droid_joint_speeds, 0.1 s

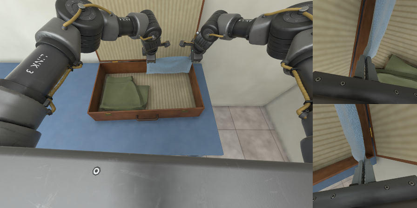R joints 94 14 -119 64 -46 -6 48, 752 -173 227, 49 5 -87, 87 9 49, 4. L joints 94 -2 -119 57 -56 -9 69, 729 66 228, 49 5 -87, -86 -9 -49, 4. Torso joints 826. Base. Head 3 60. Camera 117 3 745, 50 3 -87, 5 -100 0

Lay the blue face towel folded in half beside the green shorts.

[-0.14, -0.07, -0.03, -0.33, 0.25, 0.02, -0.21, 1.00, -0.16, -0.13, -0.09, -0.47, 0.17, 0.04, -0.19, 1.00, 0.000, 0.000, 0.000, 0.00, 0.00, 0.00]
